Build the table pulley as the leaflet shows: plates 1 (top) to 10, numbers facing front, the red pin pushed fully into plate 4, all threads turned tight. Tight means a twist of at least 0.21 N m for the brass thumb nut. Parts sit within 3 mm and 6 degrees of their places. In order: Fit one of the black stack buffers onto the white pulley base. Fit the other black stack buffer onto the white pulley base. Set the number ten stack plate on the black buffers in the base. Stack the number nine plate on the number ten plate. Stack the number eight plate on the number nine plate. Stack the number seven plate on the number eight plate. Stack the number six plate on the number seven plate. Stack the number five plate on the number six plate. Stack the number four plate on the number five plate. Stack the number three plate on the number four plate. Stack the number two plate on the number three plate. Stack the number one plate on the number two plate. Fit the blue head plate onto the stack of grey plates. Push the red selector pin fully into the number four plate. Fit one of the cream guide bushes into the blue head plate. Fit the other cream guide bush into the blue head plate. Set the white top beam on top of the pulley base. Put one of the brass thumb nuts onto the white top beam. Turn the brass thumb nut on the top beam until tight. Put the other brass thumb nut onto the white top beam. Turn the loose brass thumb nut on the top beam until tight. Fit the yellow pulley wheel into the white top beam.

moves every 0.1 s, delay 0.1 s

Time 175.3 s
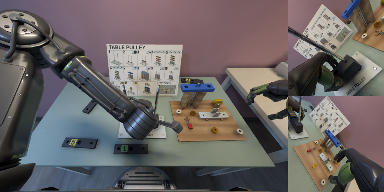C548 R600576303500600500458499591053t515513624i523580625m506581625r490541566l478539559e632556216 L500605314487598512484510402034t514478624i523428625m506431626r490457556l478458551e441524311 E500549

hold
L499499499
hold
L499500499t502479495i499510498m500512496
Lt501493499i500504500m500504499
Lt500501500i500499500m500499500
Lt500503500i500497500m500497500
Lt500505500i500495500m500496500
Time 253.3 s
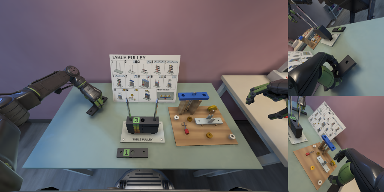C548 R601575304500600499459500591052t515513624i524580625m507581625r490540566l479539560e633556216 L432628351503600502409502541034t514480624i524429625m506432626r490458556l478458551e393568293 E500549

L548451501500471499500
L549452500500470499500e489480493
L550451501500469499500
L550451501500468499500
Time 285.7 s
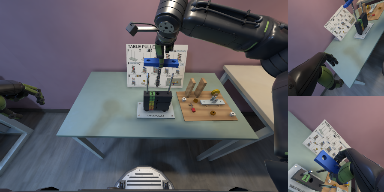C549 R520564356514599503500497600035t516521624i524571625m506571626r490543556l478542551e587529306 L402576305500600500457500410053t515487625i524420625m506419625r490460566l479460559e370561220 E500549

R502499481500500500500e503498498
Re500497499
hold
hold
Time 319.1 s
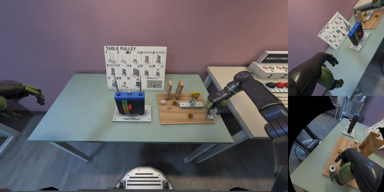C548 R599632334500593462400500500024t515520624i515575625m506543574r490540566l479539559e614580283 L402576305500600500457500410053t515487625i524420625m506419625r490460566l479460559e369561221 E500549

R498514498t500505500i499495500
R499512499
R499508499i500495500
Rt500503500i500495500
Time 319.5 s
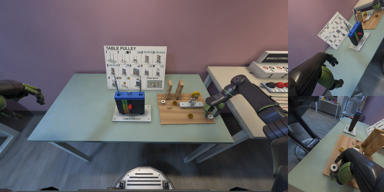C548 R598637333500593462400500500020t515523624i515571625m506543574r490540566l479539559e613581283 L402576305500600500457500410053t515487625i524420625m506419625r490460566l479460559e369561221 E500549

Rt500503501i500495500
R501499500i500495500
Rt500503500i500494500
Rt500505500i500494500
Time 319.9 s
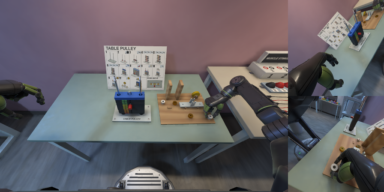C548 R598638333500593462400500500013t515526625i515566626m506543574r490540566l479539559e613582283 L402576305500600500457500410053t515487625i524420625m506419625r490460566l479460559e369561221 E500549

Rt500506500i501494500
Rt501505499i501496499
Rt501509497i501492497m500500498r500501498l500501498
Rt501508497r500500498l501500498
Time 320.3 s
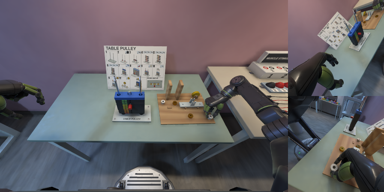C548 R598638333500593462400500500010t515528625i515563626m506543574r490540566l479539559e613582283 L402576305500600500457500410053t515487625i524420625m506419625r490460566l479460559e369561221 E500549

Rt500502500i500498500m500500499r500500499l500500499
Rt500498501i500502501m500500501r500499501l500500501
Rt500496501i500504501r500500502l500500502
Rt500495500i500505500
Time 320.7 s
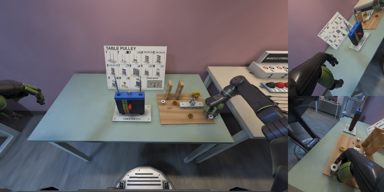C548 R598638333500593462400500500012t515527625i515564626m507543573r490540565l478539558e613582283 L402576305500600500457500410053t515487625i524420625m506419625r490460566l479460559e369561221 E500549

Rt500489499i500512499m500500501
Rt500493499i500509499
Rt500497499i500506499
Ri500501500
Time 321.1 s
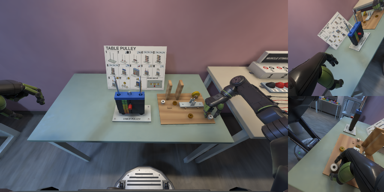C548 R598638333500593462400500500026t515518624i515575626m507543574r490540566l479539560e613582283 L402576305500600500457500410053t515487625i524420625m506419625r490460566l479460559e369561221 E500549

Rt500501500
Ri500499500
R500496500
R500492500
R500487499
R500483499
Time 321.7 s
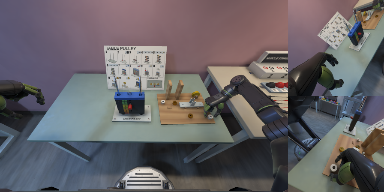C548 R598636333500593462400500500025t515519624i515574625m507543574r490540566l479539560e614581283 L402576305500600500457500410053t515487625i524420625m506419625r490460566l479460559e369561221 E500549

R500485500
R500489500
hold
hold
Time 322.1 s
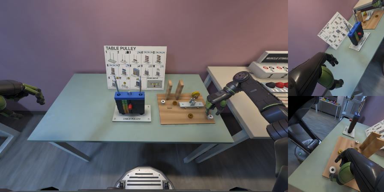C548 R598631333500593462400500500025t515519624i515574625m507543574r490540566l479539560e614579283 L402576305500600500457500410053t515487625i524420625m506419625r490460566l479460559e369561221 E500549

hold
hold
R500504499
R500508499
R501513499
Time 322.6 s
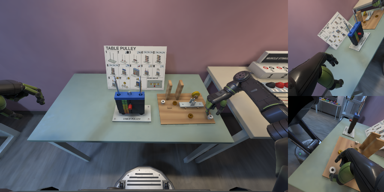C548 R598632333500593462400500500025t515519624i515574625m507543574r490540566l479539560e614580283 L402576305500600500457500410053t515487625i524420625m506419625r490460566l479460559e369561221 E500549

R501515499t500505500i500495500
R501513499
R500508499i500495500
R500503500t500504500i500495500
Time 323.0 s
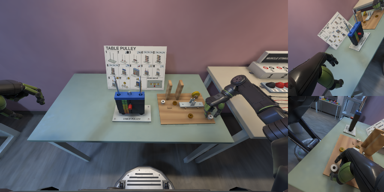C548 R598637333500593462400500500020t515522624i515571625m507543574r490540566l479539560e613582283 L402576305500600500457500410053t515487625i524420625m506419625r490460566l479460559e369561221 E500549

Rt500504500i500495500
Rt500504500i500495500
Rt500504500i500495500
Rt500504500i500495500
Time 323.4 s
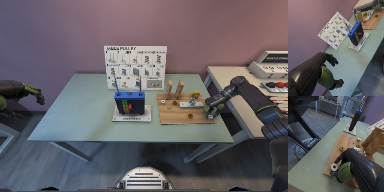C548 R598638333500593462400500500013t515526624i515565626m507543574r490540566l479539560e613582283 L402576305500600500457500410053t515487625i524420625m506419625r490460566l479460559e369561221 E500549

Rt500501500i500498500
Rt500505498i500495498m500500499r500500499l500500499
R500500499t500509497i501491497m500500497r500500497l500500497
R500499499t501512497i502489497l501500497
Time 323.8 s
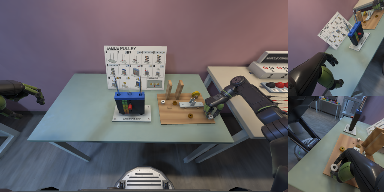C548 R598638333500593462400500500010t515528624i515563625m507544573r490540565l478539559e613582283 L402576305500600500457500410053t515487625i524420625m506419625r490460566l479460559e369561221 E500549

R500495499i502490497m500500497r500500497
R499488500500501500500i502489497m500500497r500500497l501501497
R493478500500503500500m500500497
R484469501500505500500m500500497r500500497
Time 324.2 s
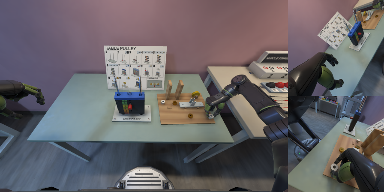C548 R597633333499593462400500502010t515529624i516563625m507544569r490540561l479540555e614581282 L402576305500600500457500410053t515487625i524420625m506419625r490460566l479460559e369561221 E500549

R470464502500510500500m500500497r500500497l500500498
R458461503500514500500e512491487
R451459502500517500500m500500497r500501497l500500498e510492490
R448459503500518501500e507494493
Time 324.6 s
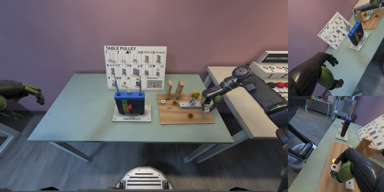C548 R581617334493593463402501520010t515529624i516563625m507544566r491540558l479540553e619578277 L402576305500600500457500410053t515487625i524420625m506419625r490460566l479460559e369561221 E500549

R447460503500518501500m500500497l500501498
R448459503500518501500
R448459503500518501500t502511497m500501498r499501499l500501499
R448460503500519501500
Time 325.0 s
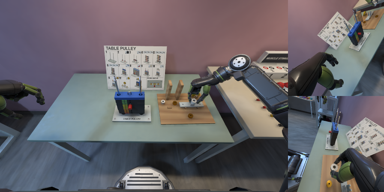C548 R557600336484593467411501545010t515529624i516563625m507544563r490541557l479541551e619575279 L402576305500600500457500410053t515487625i524420625m506419625r490460566l479460559e369561221 E500549

R448460503500519501500
R448459503500518501500r500502499l500501500
R448459503500518501500
R448460502499518501500
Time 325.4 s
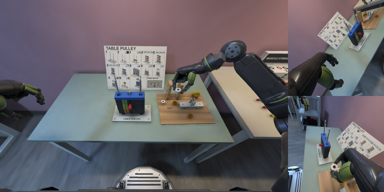C548 R534582338475593473426500568010t516529624i516563625m507545563r490543556l478542551e613571288 L402576305500600500457500410053t515487625i524420625m506419625r490460566l479460559e369561221 E500549

R448460502499518501500
R448460503500518501500
R447464503500519501500
R445470503500520501500e458470530
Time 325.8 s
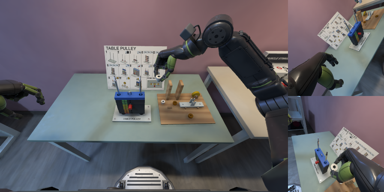C548 R514568339469593479444500583010t516529624i516563625m507545563r490543556l478542551e604564299 L402576305500600500457500410053t515487625i524420625m506419625r490460566l479460559e369561221 E500549

R441480504500521501500
R439490504500522500500
R443499504500521500500
R453503504500517501500
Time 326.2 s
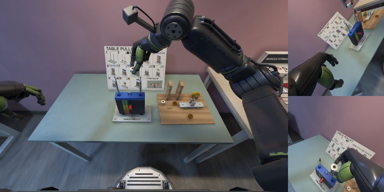C548 R485562342465593491475501597010t516529624i516563625m507545563r490543556l478542551e577552313 L402577305500600500457500410053t515487625i524420625m506419625r490460566l479460559e370561221 E500549

R471505502500511501500
R487505500500506501500
R497503500
hold
